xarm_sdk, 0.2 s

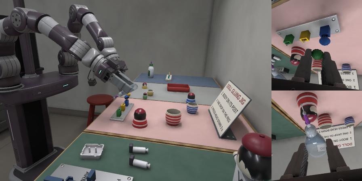R 682 -94 140, 81 19 -55, -24 97 -1, 38. L 592 15 96, 56 -17 -81, 30 96 0, 23. Base. Camera 995 -635 324, -45 84 -30, 88 47 1
right.set_servo_cartesian([682.1, -93.7, 140.2, -179.1, 56.3, -165.4])
right.set_gripper_position(343)
left.set_servo_cartesian([591.6, 15.3, 96.1, 179.9, 35.6, 162.8])
left.set_gripper_position(208)
base.move(0.0, 0.0, 0.0)

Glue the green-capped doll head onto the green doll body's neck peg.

right.set_servo_cartesian([664.4, -136.2, 142.6, -178.8, 47.7, -166.2])
right.set_gripper_position(333)
left.set_servo_cartesian([605.0, -23.9, 101.1, 180.6, 35.5, 159.6])
left.set_gripper_position(173)
base.move(0.2, -0.1, 0.0)
